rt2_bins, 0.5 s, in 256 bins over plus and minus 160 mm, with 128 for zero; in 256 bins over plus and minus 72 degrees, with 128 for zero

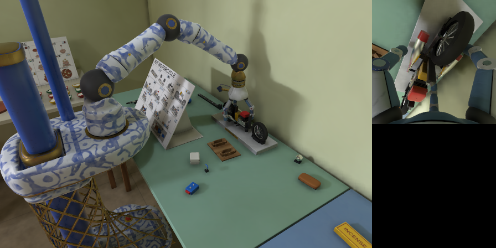R 643 -57 69, 6 0 -100, 100 -1 6, 120, tips 0 -66 147, 60 34 147, -60 34 147. Base. Camera -48 -833 674, 40 74 -54, 87 -49 -3

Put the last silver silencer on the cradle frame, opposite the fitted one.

0 128 128 150 128 128 128 40 128 128 128 128 128 128 128 128 128 128 128 128
